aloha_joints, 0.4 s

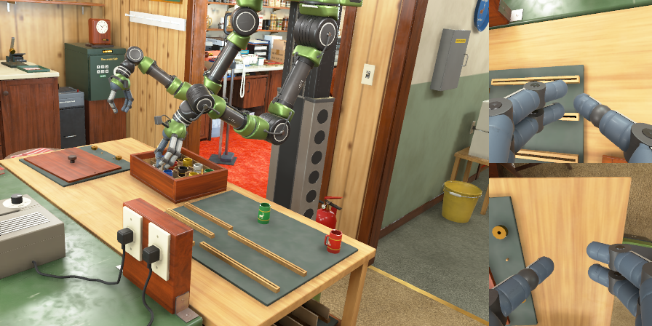R joints 30 19 104 27 -93 143, 555 -434 167, 0 0 -100, -96 -27 0, 30, tips 0 -24 146, 12 23 147, -12 23 147. L joints 3 19 99 23 -88 83, 689 248 168, 53 32 -78, 13 -94 -30, 6, tips 0 12 144, 12 -11 146, -12 -12 146. Torso joints 693. Base. Camera 1301 1477 675, -57 -75 -34, -81 58 9
[0.048, 0.336, 1.734, 0.394, -1.527, 1.449, 0.05, 0.000, 0.012, 0.144, 0.012, -0.011, 0.146, -0.012, -0.012, 0.146, 0.521, 0.335, 1.824, 0.478, -1.617, 2.503, 0.24, 0.000, -0.024, 0.146, 0.012, 0.023, 0.147, -0.012, 0.023, 0.147, 0.693, 0.000, 0.000, 0.000]

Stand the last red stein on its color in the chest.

[0.199, 0.333, 1.748, 0.287, -1.499, 0.762, 0.09, 0.000, 0.015, 0.145, 0.012, -0.014, 0.146, -0.012, -0.014, 0.146, 0.520, 0.336, 1.823, 0.478, -1.617, 2.503, 0.24, 0.000, -0.024, 0.146, 0.012, 0.023, 0.147, -0.012, 0.023, 0.147, 0.693, 0.000, 0.000, 0.000]
